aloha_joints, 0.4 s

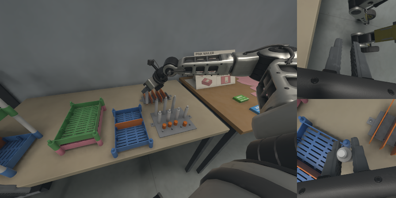R joints 111 66 -117 108 -98 42 22, 534 -266 171, 58 27 -77, 42 -91 0, 17. L joints 85 79 -87 128 118 -71 118, 298 190 155, -15 -55 -82, -96 27 0, 16. Torso joints 343. Base. Head -30 37. Camera 115 -44 470, 69 -40 -61, -50 -86 0
[1.490, 1.378, -1.521, 2.241, 2.066, -1.231, 2.068, 0.14, 1.942, 1.154, -2.044, 1.887, -1.716, 0.736, 0.383, 0.15, 0.343, 0.000, 0.000, 0.000, -0.527, 0.650]

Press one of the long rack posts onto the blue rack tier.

[1.490, 1.379, -1.521, 2.241, 2.066, -1.231, 2.067, 0.14, 1.932, 1.132, -2.040, 1.874, -1.722, 0.728, 0.395, 0.00, 0.343, 0.000, 0.000, 0.000, -0.527, 0.650]
